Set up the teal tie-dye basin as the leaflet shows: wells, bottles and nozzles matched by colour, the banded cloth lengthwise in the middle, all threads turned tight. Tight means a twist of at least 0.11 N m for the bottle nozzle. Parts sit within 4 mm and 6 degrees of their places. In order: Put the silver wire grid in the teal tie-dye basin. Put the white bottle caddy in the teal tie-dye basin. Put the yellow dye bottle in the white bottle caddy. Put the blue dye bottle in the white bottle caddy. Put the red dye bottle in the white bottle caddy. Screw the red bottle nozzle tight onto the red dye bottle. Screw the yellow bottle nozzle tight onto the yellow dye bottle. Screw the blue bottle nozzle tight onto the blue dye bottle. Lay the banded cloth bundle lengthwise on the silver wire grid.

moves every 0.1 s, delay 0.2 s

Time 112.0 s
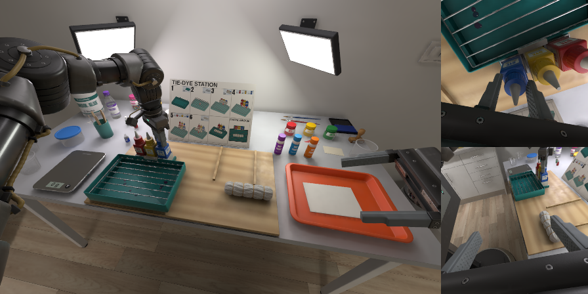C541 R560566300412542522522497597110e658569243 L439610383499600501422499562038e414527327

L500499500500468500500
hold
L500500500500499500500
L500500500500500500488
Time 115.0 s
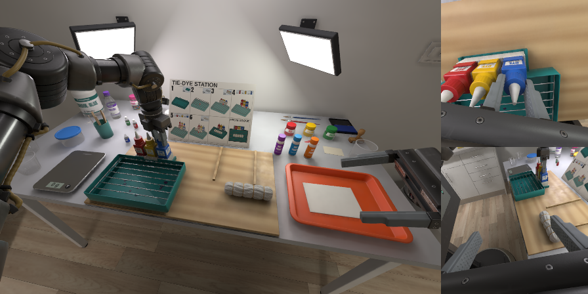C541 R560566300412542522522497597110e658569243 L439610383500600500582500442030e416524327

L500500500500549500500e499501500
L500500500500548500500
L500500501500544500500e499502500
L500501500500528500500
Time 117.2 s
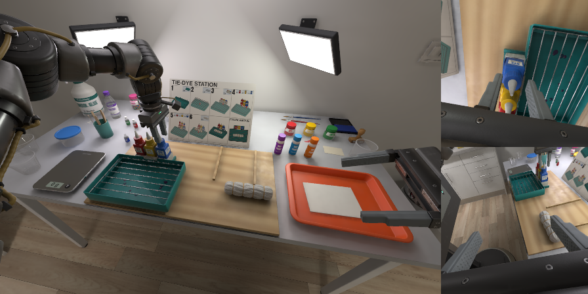C541 R560566300412542522522497597110e658569243 L442603381500600503476503403038e416519325

L540502482522498493500
L545504480523497492500
L546506477521497492500
L547509474513497493500
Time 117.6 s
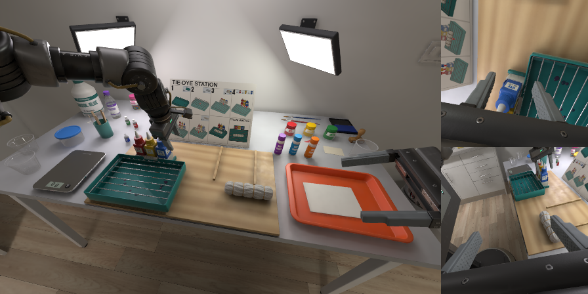C541 R560566300412542522522497597110e658569243 L457603375508595530480531407067e405518321

L546510474504498493500
L547511472497500493500e529503510
L547511470491502492500e525505509
L547511469486504489500e515512508
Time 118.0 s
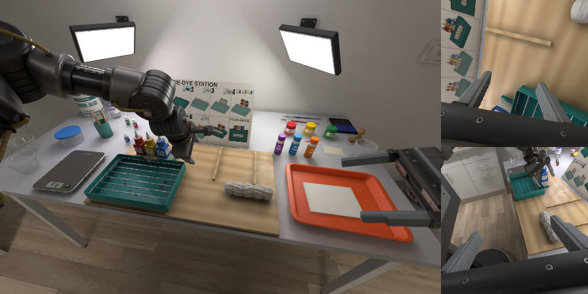C541 R560566300412542522522497597110e658569243 L478606364516588545488547412072e410520324

L548511468483507487500
L548511468483508485500
L546509470486507485500
L538507476491505489500
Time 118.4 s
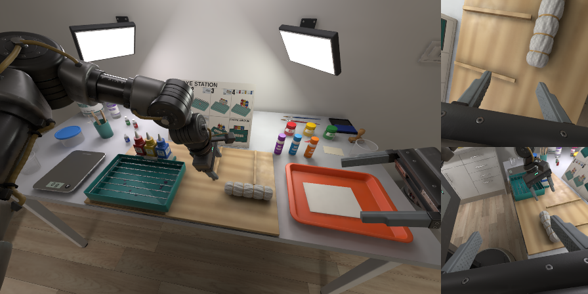C541 R560566300412542522522497597110e658569243 L499611350533591524488530405072e418525328

L528505482496503494500
L515503490499501497500
hold
hold
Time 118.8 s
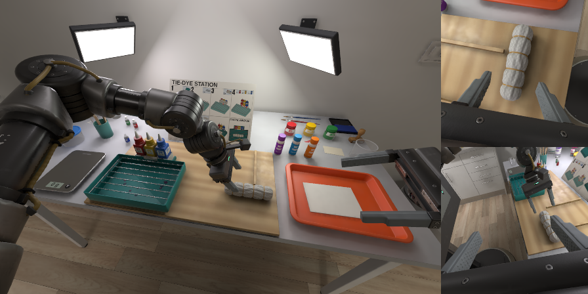C541 R560566300412542522522497597110e658569243 L514614341547588512485521403072e422534331

hold
L500500500
hold
L503505500
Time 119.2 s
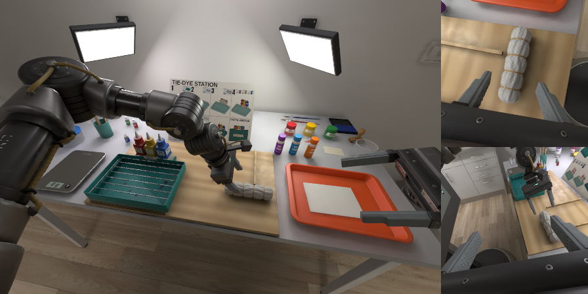C541 R560566300412542522522497597110e658569243 L514614341547587512486521403072e423534331

L507513502499501500500
L513523503
L518531504e520520505
L518531503
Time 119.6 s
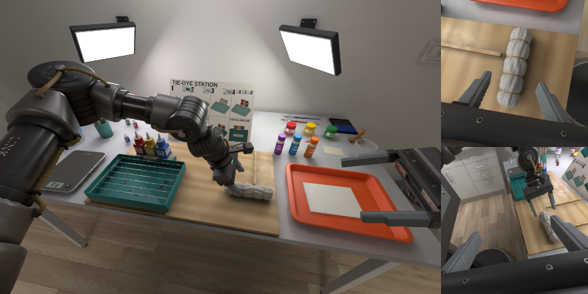C541 R560566300412542522522497597110e658569243 L516618342547587511485521403072e424536332

L514525503
L510518502
L506512501
L504507501
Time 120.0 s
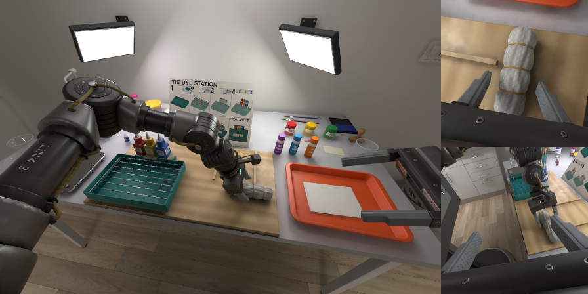C541 R560566300412542522522497597110e658569243 L523630343547588511485520403072e432545334

L503504501
L501503500
hold
hold
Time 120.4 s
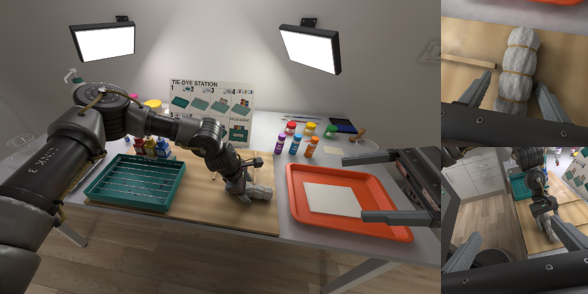C541 R560566300412542522522497597110e658569243 L525633343547587511485520403072e435548334

L500500500500500500460
L500500500500500500460
L500500499500500500460
L500500500500500500473
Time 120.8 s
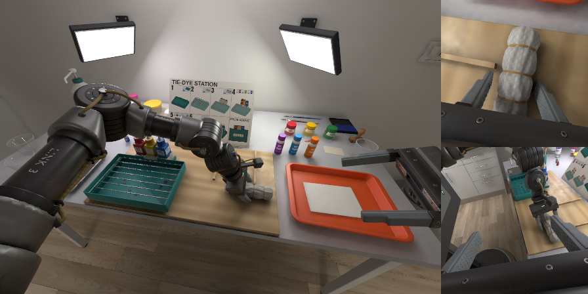C541 R560566300412542522522497597110e658569243 L525633343547587511485520403059e435548334

L500500500
hold
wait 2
L500493500
L498488500
